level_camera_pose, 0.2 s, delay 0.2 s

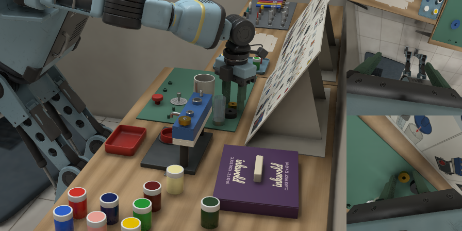R 169 679 1442, -1 100 0, 64 0 -76, 43. L 19 347 1951, 0 100 0, -26 0 -96, 110. Camera 703, 0 45 89, 100 -1 0
R542670610499600500564500424043 L505587738500600500474500404110

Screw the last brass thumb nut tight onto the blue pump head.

R542671610500600500564500424019 L505587738500600500474500403110
